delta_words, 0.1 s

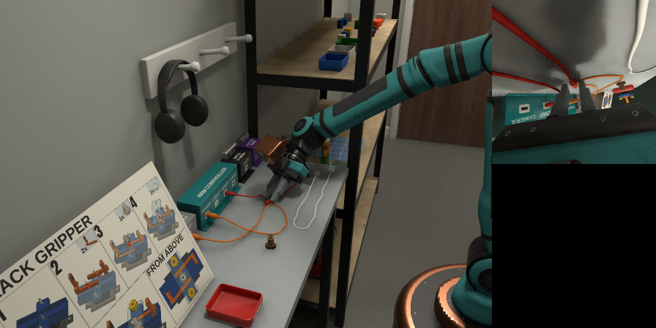R 50 662 1090, -55 64 -54, 70 0 -72, 19. Camera 682, -1 45 89, 100 3 0

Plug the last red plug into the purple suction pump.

R left 1 down 3 near 1 tipaway 0
